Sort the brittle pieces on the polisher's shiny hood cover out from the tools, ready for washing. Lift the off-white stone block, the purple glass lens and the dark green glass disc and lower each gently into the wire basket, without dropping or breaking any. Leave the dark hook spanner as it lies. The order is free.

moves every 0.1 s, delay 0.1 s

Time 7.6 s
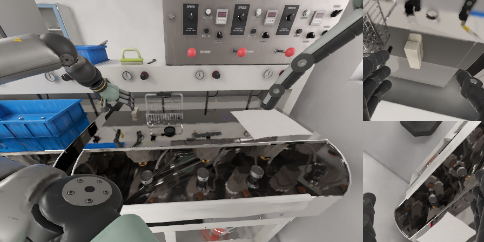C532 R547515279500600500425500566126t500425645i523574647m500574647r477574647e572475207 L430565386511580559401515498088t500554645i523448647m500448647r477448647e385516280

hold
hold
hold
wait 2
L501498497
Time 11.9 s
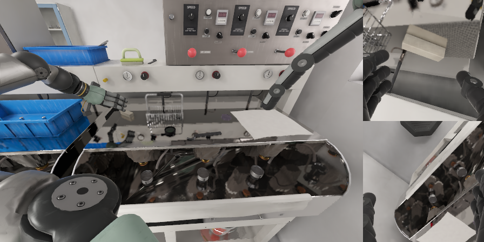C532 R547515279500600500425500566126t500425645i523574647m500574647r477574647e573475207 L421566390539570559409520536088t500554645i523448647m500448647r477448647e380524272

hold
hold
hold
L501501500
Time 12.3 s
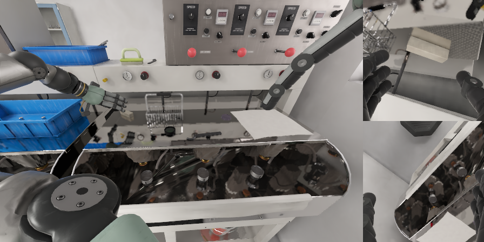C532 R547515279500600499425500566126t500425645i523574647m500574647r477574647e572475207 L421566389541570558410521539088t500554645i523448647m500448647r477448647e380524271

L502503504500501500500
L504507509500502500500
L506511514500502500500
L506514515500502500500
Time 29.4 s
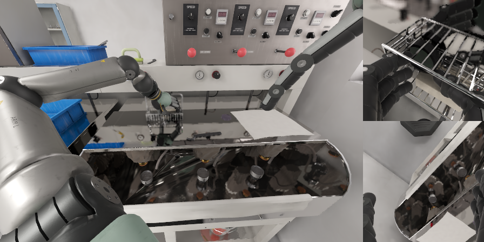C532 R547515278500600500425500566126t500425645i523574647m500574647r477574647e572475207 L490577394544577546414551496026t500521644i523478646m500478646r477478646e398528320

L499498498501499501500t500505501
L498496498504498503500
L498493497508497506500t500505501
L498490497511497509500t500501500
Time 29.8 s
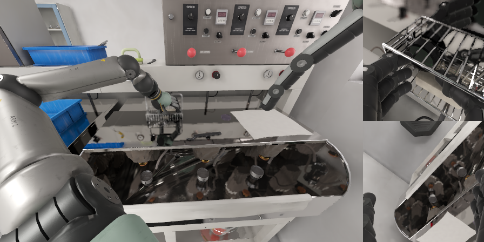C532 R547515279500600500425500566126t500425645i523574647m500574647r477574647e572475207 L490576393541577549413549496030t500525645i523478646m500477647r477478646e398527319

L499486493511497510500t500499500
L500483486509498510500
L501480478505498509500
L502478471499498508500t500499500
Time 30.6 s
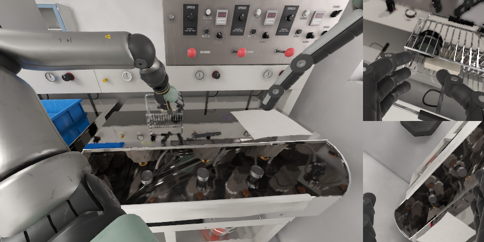C532 R547515279500600500425500566126t500425645i523574647m500574647r477574647e572475207 L493563381520578560404527498036t500527645i523474646m500474647r477474646e410502312

L531496503498506501500i500493500r500493500
L539497506499508501500
L545499506498510501500e534496520
L549500506498511501500e535504527
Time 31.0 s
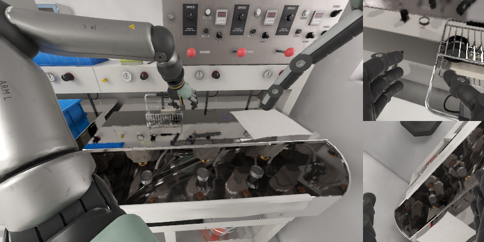C532 R547515279500600499425500566126t500425645i523574647m500574647r477574647e572475207 L510561382523581554403523507054t500537645i523465646m500465647r477465646e426494317

L552502507498511501500e538509530
L552503507499510502500e540509527
L550504507499510502500e540512525
L548504506499510501500e539516524
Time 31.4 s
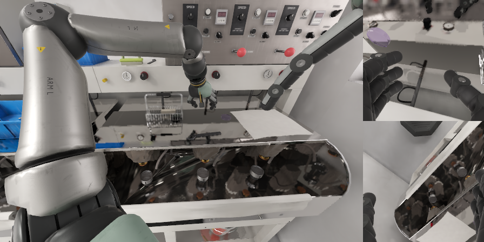C532 R547515279500600500425500566126t500425645i523574647m500574647r477574647e572475207 L530562385529583548404521520055t500537645i523464646m500465647r477464646e440497326

L545505505499509501500e537518522
L538505504499508501500e534514516
L529504503499506500500e527511511
L520502501500504500500e519508507
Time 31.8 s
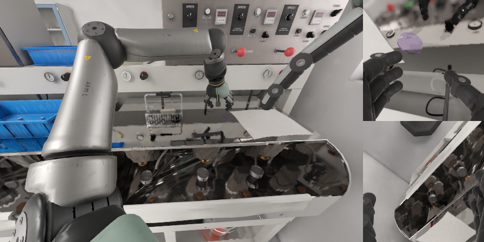C532 R546515278500600500425500566126t500425645i523574647m500574647r477574647e571475206 L551564388533585541408519533055t500537645i523464646m500464647r477464646e458504336

L510501499e511506504
hold
hold
L500498499500501500500
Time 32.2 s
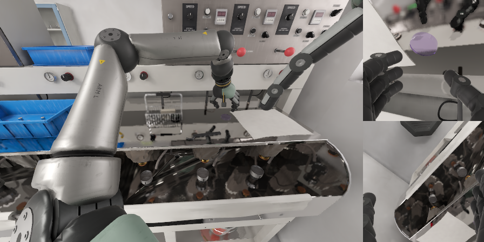C532 R546515278500600500425500566126t500425645i523574647m500574647r477574647e571475206 L555565388534585540408519535055t500537645i523464646m500464647r477464646e460505337

hold
hold
L501503499
L503507501
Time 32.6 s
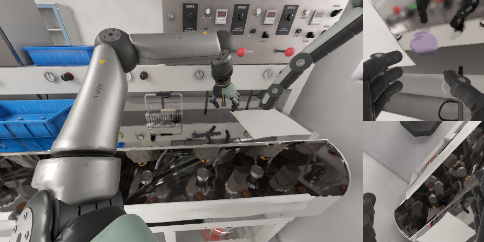C532 R546515278500600500425500566126t500425645i523574647m500574647r477574647e571475207 L555565388534585540409519536055t500537645i523464646m500464647r477464646e460505337

L507514504
L510519506501500500500
L509520505
L508519504
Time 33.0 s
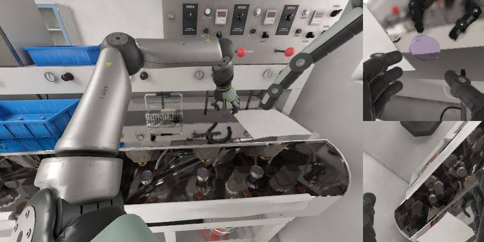C532 R546515278500600500425500566126t500425645i523574647m500574647r477574647e571475207 L558572391534585540409519536055t500537645i523464646m500464647r477464646e464508339

L505514503
L502509501t500498500i500502500m500502500r500501500
L500504499t500495500i500505500m500505500r500505500
Lt500491500i500508500m500509500r500508500
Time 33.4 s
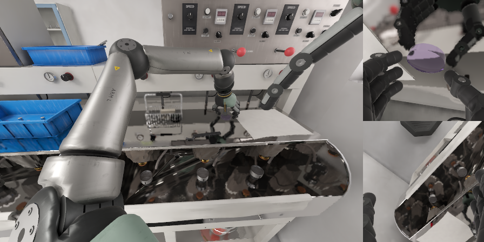C532 R546515278500600500425500566126t500425645i523574647m500574647r477574647e571475206 L560578393534585541409519536054t500536645i523465646m500465647r477465646e466510340

L500501498t500495500i500506500m500505500r500510500
Lt500495500i500505500m500505500r500505500
Lt500499500i500500501m500505500r500505500
Lt500496499i500501500m500502500r500499500
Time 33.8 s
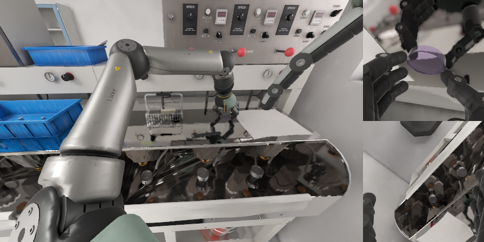C532 R546515278500600500425500566126t500425645i523574647m500574647r477574647e571475207 L560578393534585541409519536042t500532645i523471647m500472647r477473646e466510340

Lt500492498i500504499m500502499r500501499
Lt500489497i500506498m500503498r500502499
L500499498t500491498m500503499
L500496498t500491499i500508499m500503500r500503500
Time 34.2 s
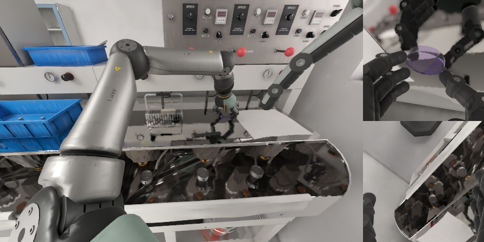C532 R546515278500600500425500566126t500425645i523574647m500574647r477574647e571475207 L560578393534585541409519536036t500529644i523470647m500475646r477475646e466510340

L500491497t500496500i500508499m500500501r500501501
L499485496t500498500i500507499m500499501r500499501
L496479494m500499500
L489472492500499500500
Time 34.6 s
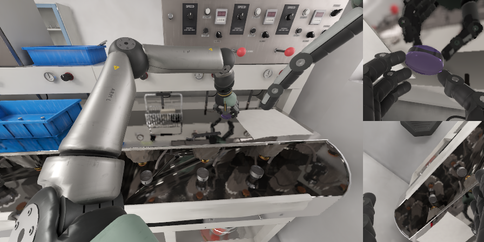C532 R546515278500600499425500566126t500425645i523574647m500574647r477574647e571475206 L560575392534585540409519536034t500528645i523469647m500476646r477476646e465509339

L480470490501498500500t500496499i500507499
L466477490502495501500t500495499i500508499m500501500
L453486491502493501500t500494498r500501499e465499498
L447491492502492501500t500493498i500509498m500502499r500502499
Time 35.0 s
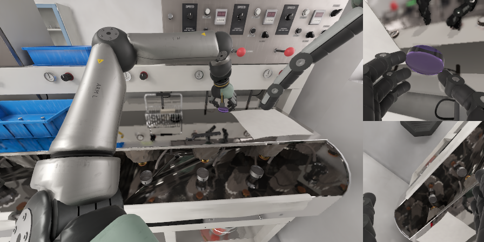C532 R546515278500600500425500566126t500425645i523574647m500574647r477574647e571475207 L548564389531584544407518532035t500528645i523470647m500476646r477475646e452505336

L447494492503492502500t500492498
L446495492503492502500e462496487
L448496491502492502500t500491498i500511498m500503500r500502500e463490480
L448496490503492502500e465487476
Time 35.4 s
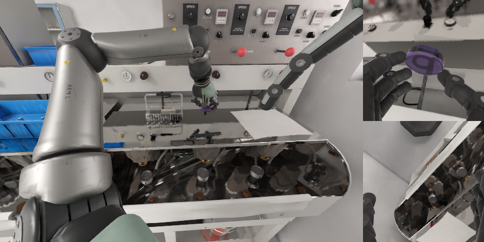C532 R546515278500600499425500566126t500425645i523574647m500574647r477574647e572475206 L525562386525582551404516522033t500528645i523470647m500477645r477477646e435503330

L448496490503492502500e466488473
L448497491502492502500e468491472
L448499492502493502500e469495473
L450500493502493502500e472495472
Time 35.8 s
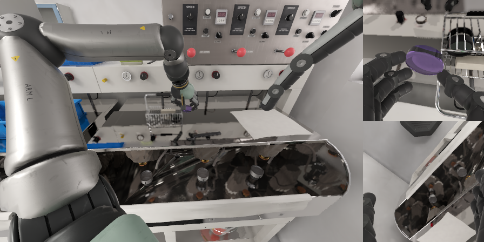C532 R546515278500600500425500566126t500425645i523574647m500574647r477574647e572475207 L501561384517581557401513511032t500527645i523470647m500478646r477479646e419500319

L451501493502492502500t500493498m500502499r500499500e475496472
L458500492502493502500t500492498e480495473
L466500493502495502500r500501500e484498479
L477500495501497502500r500501500e489501488
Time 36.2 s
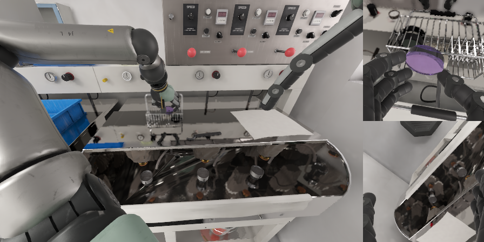C532 R547515279500600499425500566126t500425645i523574647m500574647r477574647e572475207 L482563381509579561401511501032t500528645i523470647m500477646r477478646e408500307

L486500496501498502500t500495499i500509498m500501500r500499500
L494500498
L498499499500499500500
hold
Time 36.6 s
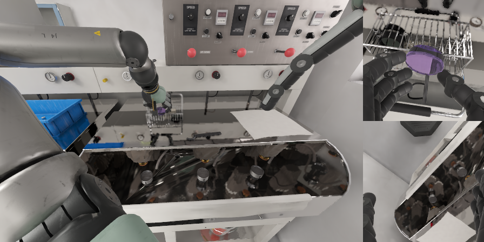C532 R547515279500600500425500566126t500425645i523574647m500574647r477574647e572475207 L476563381506578562400509499033t500528645i523470647m500478646r477478646e406500305

hold
hold
hold
L500498497
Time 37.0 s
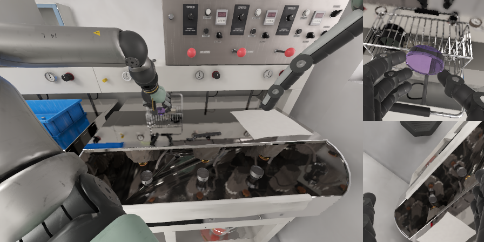C532 R547515279500600500425500566126t500425645i523574647m500574647r477574647e572475207 L476563381506579562400509499033t500528645i523470647m500478646r477477646e406500305

hold
hold
hold
L499499501501501501500
L499500505502501502500
